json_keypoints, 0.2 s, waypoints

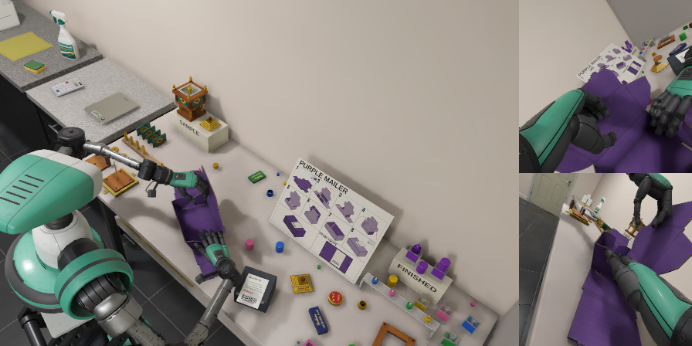R 441 -114 852, 3 40 -92, 28 88 39, 29, tips 56 104 74, 27 144 97, 5 153 102, -18 147 95, -41 126 78. L 503 36 1022, 34 -26 -90, -73 53 -43, 30, tips 15 -25 124, 21 -69 125, 4 -70 125, -13 -70 122, -27 -71 110. Base. Camera -49 -924 2267, 47 53 -71, 79 -62 5
{"right": {"points": [437.8, -161.1, 962.6, 434.2, -135.2, 842.9, 447.9, -91.9, 862.1], "thumb": [55.9, 104.1, 73.9], "index": [26.9, 143.7, 96.9], "middle": [4.8, 153.2, 101.7], "ring": [-18.0, 146.5, 95.4], "little": [-40.7, 126.2, 78.4]}, "left": {"points": [462.0, 67.5, 1130.0, 484.7, 49.1, 1011.0, 521.0, 22.9, 1032.3], "thumb": [14.7, -24.8, 124.3], "index": [21.1, -69.1, 125.1], "middle": [4.4, -69.7, 125.1], "ring": [-12.7, -69.9, 121.9], "little": [-27.2, -71.3, 109.6]}, "base": [0.0, 0.0, 0.000]}

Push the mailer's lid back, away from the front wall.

{"right": {"points": [441.0, -159.2, 956.2, 433.2, -135.9, 836.2, 447.4, -92.1, 853.9], "thumb": [56.0, 104.5, 74.0], "index": [26.9, 142.9, 97.1], "middle": [4.8, 153.2, 101.6], "ring": [-18.2, 139.1, 103.2], "little": [-41.7, 121.2, 84.9]}, "left": {"points": [468.0, 35.3, 1128.4, 496.0, 15.9, 1010.7, 533.2, -7.1, 1033.8], "thumb": [14.7, -25.1, 124.5], "index": [21.0, -69.7, 125.3], "ring": [-12.7, -70.0, 122.0], "little": [-27.7, -70.7, 109.5]}, "base": [0.1, 0.0, 0.000]}
